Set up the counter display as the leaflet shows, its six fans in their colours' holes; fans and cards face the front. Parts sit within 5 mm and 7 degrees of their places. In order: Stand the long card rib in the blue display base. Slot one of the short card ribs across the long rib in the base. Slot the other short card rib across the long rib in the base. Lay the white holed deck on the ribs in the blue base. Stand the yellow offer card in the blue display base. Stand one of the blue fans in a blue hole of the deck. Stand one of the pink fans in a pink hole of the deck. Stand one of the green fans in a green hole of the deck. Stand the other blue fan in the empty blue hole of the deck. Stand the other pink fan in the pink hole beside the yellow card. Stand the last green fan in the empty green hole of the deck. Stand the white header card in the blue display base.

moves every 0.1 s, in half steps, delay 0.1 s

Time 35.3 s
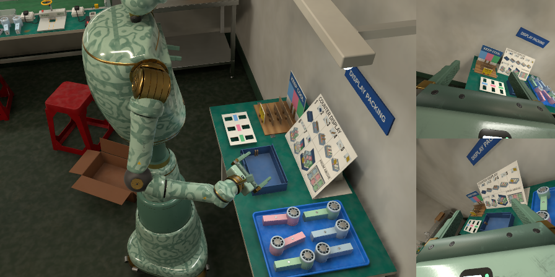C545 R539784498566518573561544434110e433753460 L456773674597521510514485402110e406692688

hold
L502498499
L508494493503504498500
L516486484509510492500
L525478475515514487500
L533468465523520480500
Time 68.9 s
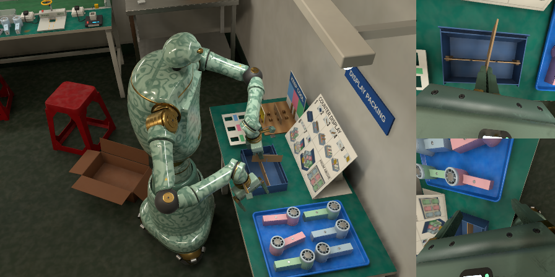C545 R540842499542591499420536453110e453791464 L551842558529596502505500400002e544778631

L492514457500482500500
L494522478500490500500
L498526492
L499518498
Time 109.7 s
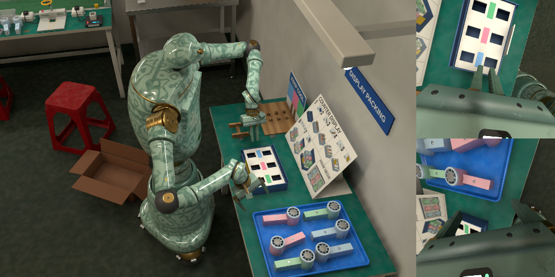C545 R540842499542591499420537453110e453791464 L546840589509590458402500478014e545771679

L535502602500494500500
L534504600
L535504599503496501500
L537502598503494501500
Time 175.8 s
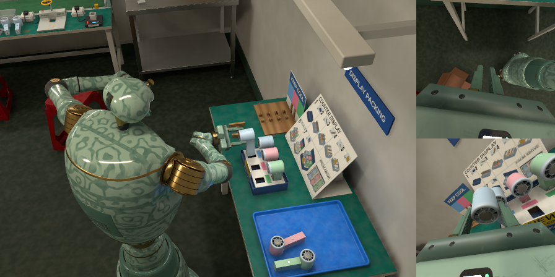C545 R533826580595516528519543412057e503794500 L418820614542591497492500400014e332755583

R503504496
R501504497
R500506500
R498506501
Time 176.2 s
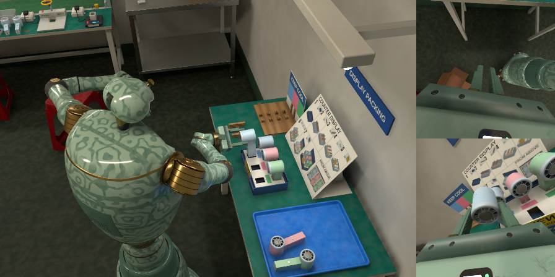C545 R534827580595515528519543412057e504795500 L418820614542591497492500400014e332755583

R497506499
R497506499
R499508498501500502500
R502504499
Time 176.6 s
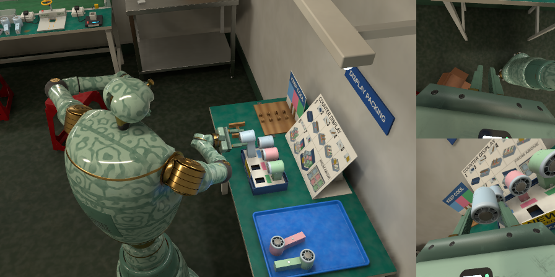C545 R534829580595515528519543412057e502795500 L418820614542591497492500400014e332755583

hold
hold
hold
R504510495505500504500
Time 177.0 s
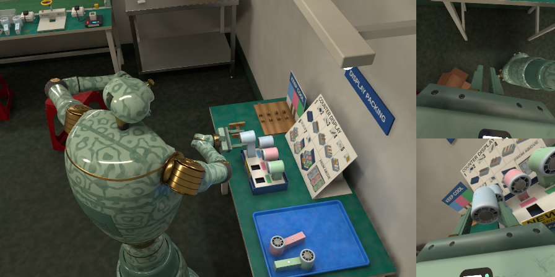C545 R534829580595516528519543412057e502795500 L418820614542591497492500400014e332755583

R509522492507500508500
R511528491505500509500
R508530493504500507500
R504532495503500505500
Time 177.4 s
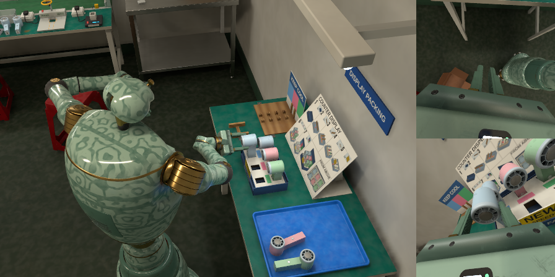C545 R536835579594521528516547413057e503796499 L418820614542591497492500400014e332755583

R503528498502500503500
R502516499
hold
R499498498
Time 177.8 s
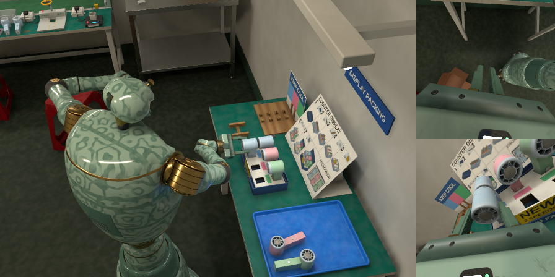C545 R537840579593522529515549414057e501796499 L418820614542591497492500400014e332755583

hold
R500498500501500502510
hold
hold
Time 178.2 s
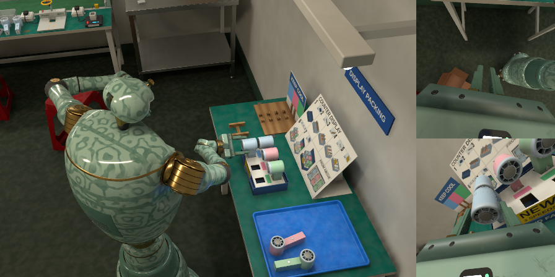C545 R536840579593523529514549414067e502796499 L418820614542591497492500400014e332755583

R501500497
hold
hold
hold
R475492493
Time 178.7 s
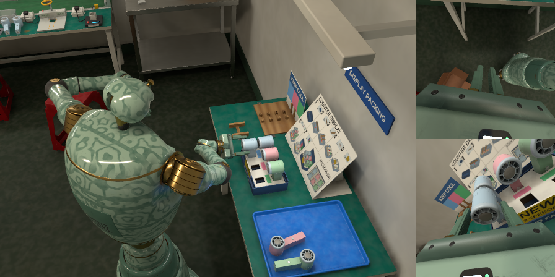C545 R537840579593523529514549414067e502796499 L418820614542591497492500400014e332755583

R452484484
R443478468498502501500
R448474449497504504503e507528459
R477476426497508511500e523530439
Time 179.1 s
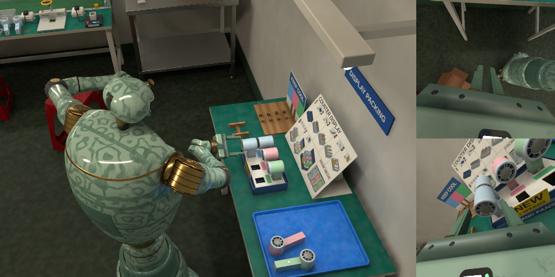C545 R528837575593524528514549414067e501800495 L418820614542591497492500400014e332755583

R507478407497512515500
R522476396497514515500
R522478393495514516504
R522480393494514517500
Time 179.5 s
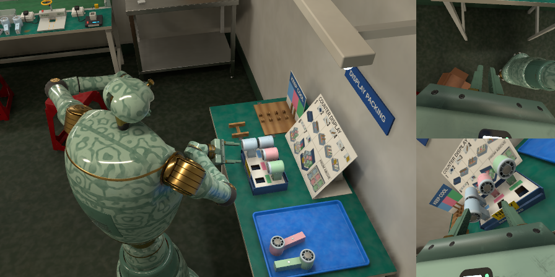C545 R526832556591535521503548412070e507807479 L418820613542591497492500400014e332755583

R522482396494516517500
R525486394495518519500e498516419
R528492395495516519500
R530498394493516520500
